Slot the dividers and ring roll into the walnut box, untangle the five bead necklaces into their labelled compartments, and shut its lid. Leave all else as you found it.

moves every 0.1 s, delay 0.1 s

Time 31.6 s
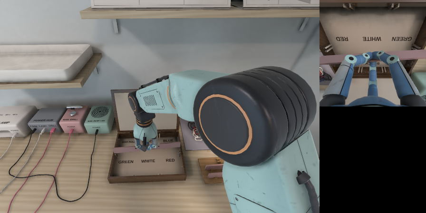C539 R483636349500600500412500547000t500493645i506501645m491506647e525531286 E492539

R502502497504503500500
R502502497503503500500
R501501499502503500500
R501501499501502499500
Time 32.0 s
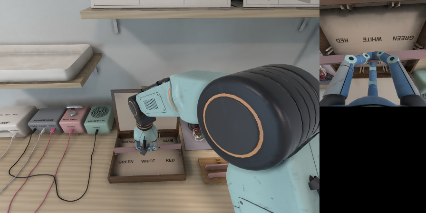C539 R484637348500600505414497551000t500493645i506501645m491506647e525530284 E492539

R500502500
R500504500
R500504500
R500503500500500499500
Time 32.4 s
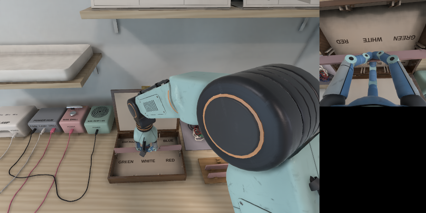C539 R484638347501600506415498553000t500493645i506501645m491506647e525530284 E492539

R499503500
R499503500500500499500
R498502500
R497501500
